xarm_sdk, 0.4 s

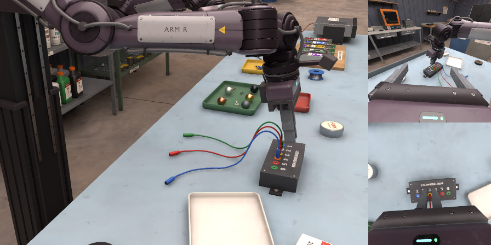R 642 8 80, 23 2 -97, 12 -99 0, 11. L 465 168 233, 78 -57 -26, -61 -79 -7, 110. Camera 801 -743 446, -43 80 -42, 88 47 0
right.set_servo_cartesian([641.8, 7.9, 79.6, 179.7, -13.2, 7.2])
right.set_gripper_position(83)
left.set_servo_cartesian([465.0, 168.3, 233.1, -165.4, -74.4, -51.7])
left.set_gripper_position(850)

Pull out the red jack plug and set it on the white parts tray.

right.set_servo_cartesian([640.3, 6.2, 80.6, 179.7, -13.2, 7.2])
left.set_servo_cartesian([464.9, 168.2, 233.2, -165.1, -74.4, -52.0])
